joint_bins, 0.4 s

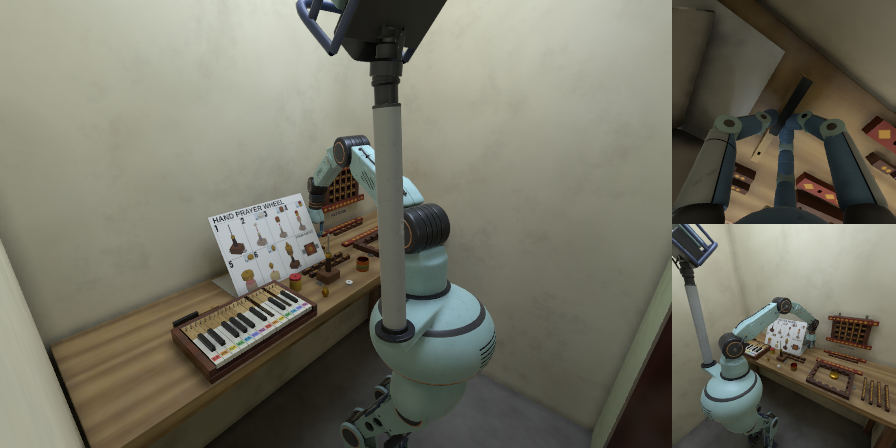R joints 20 53 69 11 50 59, 589 -200 44, 6 9 -99, 6 -99 -9, 5, tips 0 -15 146, 6 6 143, -4 6 144. Torso joints 283. Base. Camera -378 738 649, 61 -70 -37, -75 -66 1

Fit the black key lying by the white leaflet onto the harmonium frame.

129 126 130 128 127 127 35 128 128 129 127 128 127 128 128 128 128 128 128 128
